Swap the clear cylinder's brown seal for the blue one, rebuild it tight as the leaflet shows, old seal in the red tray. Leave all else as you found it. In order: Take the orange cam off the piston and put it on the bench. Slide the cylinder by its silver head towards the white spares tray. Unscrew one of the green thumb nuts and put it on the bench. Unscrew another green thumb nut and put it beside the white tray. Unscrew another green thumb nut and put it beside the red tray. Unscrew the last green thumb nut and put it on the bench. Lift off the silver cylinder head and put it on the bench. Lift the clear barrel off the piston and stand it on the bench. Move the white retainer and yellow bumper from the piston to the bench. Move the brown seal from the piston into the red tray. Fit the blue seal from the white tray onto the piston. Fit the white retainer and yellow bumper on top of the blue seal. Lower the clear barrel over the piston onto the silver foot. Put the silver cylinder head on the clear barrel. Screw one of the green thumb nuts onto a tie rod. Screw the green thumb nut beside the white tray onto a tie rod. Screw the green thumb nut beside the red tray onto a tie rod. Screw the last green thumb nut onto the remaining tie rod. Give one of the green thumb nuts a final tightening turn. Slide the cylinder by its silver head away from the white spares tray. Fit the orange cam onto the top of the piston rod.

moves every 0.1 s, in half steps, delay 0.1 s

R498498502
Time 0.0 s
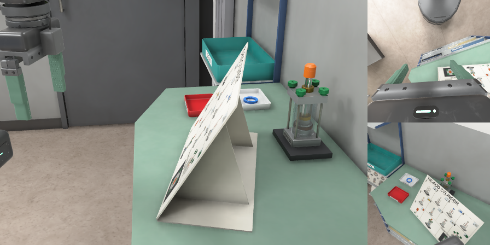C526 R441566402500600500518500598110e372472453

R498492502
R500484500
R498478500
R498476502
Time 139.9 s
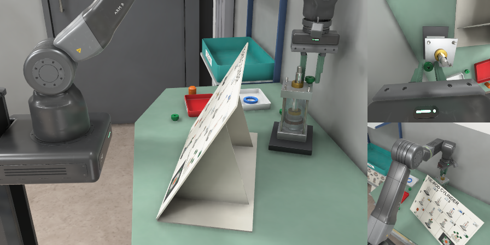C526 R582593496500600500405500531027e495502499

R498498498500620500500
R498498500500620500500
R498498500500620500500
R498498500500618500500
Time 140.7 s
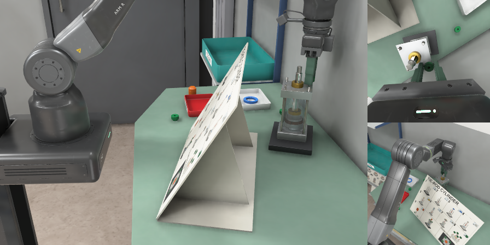C526 R582593496500600500552500586027e495502499

R498498500500620500500
R498498500500618500500
R498498500500614500500
R498498498500592500500
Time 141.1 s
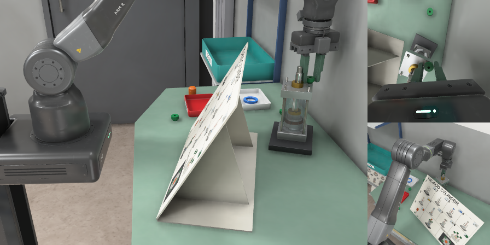C526 R582593496500600500599500514027e495502499

R498500500500566500472
R498500500500540500500
R498498500500512500500
R498498500500458498500
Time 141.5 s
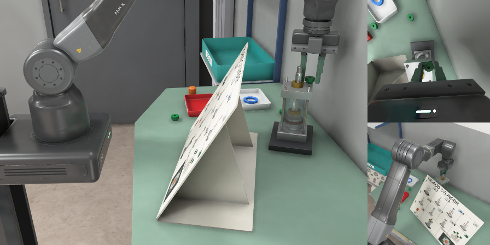C526 R582593496500600500596500471027e495502499

R496498500500408498500
R498498500500386500500
R498498500500382500500
R498498500500380500500
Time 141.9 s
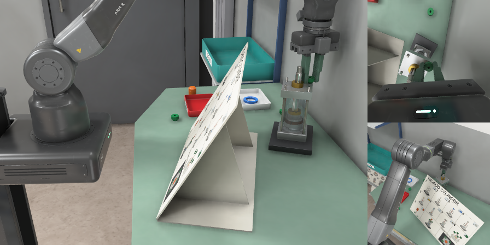C526 R582593496500600500593500536021e495502499

R496498500500380500500
R496498500500380500500
R496498500500380500500
R496498500500380500500
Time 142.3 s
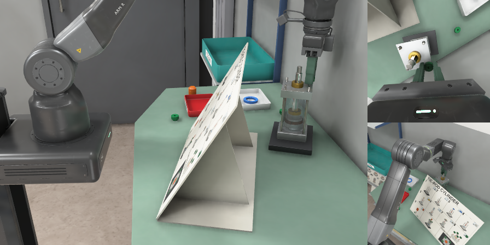C526 R582593496500600500530500596021e495502499

R496498500500380500500
R496498500500380500500
R496498500500382500500
R496498500500382500500
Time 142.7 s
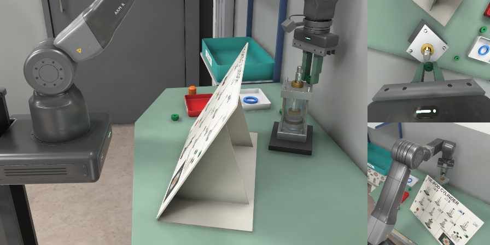C526 R582593496500600500444500583021e495502499

R496498500500380500500
R496498500500380500500
R496498500500380500500
R496498500500380500500
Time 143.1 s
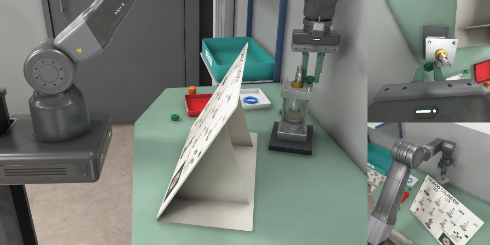C526 R582593496500600500400500508021e495502499

R496498500500386500500
R496498500500408500500
R496498500500434500510
R496498500500460500507
